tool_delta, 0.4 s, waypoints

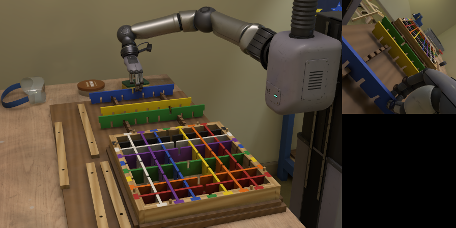R -118 573 1538, 2 100 -7, 28 -8 -96, 1, tips 13 33 104, 19 47 105, 5 47 105, -8 29 53. Base. Camera 636, 0 40 92, 100 0 0

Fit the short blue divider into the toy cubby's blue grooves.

R500515440500500501499t502517492i499492497m499491496r500500500 B500500500
